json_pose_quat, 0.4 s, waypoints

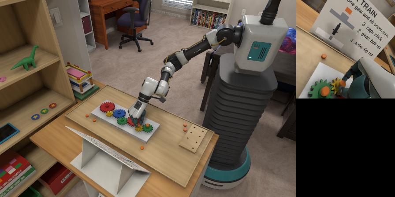R 471 -547 74, 0 -1 -100, 91 -42 0, 5, tips 15 32 124, 16 59 126, 6 45 63, -10 42 56, -22 42 51. Base. Camera 1167 -302 886, -73 -20 -65, -27 96 1
{"arm": {"position": [0.471, -0.547, 0.074], "rotation": [0.002, 0.843, 0.538, -0.002], "gripper": 0.005, "thumb": [0.015, 0.032, 0.124], "index": [0.016, 0.059, 0.126], "middle": [0.006, 0.045, 0.063], "ring": [-0.010, 0.042, 0.056], "little": [-0.022, 0.042, 0.051]}, "base": [0.000, 0.000, 0.000]}

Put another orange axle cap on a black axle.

{"arm": {"position": [0.471, -0.547, 0.070], "gripper": 0.000, "thumb": [0.016, 0.044, 0.121], "index": [0.018, 0.048, 0.121], "ring": [-0.011, 0.042, 0.056], "little": [-0.021, 0.041, 0.051]}}
